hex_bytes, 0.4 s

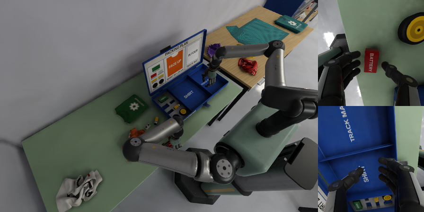R 419 903 791, 1 100 -1, 53 -1 -85, 34, tips 0 -27 145, 23 25 147, 0 25 147, -23 25 147. L 124 1016 312, -1 100 0, -51 -1 86, 49, tips 0 34 145, 23 -33 147, 0 -33 146, -23 -33 146. Base. Camera 1053, 2 85 52, 100 -3 0

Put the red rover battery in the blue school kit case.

800800800800800800BBC8008008008008008008008008008008008007FE7FF8818008008009BA800800800800800800800800800800800800800800800
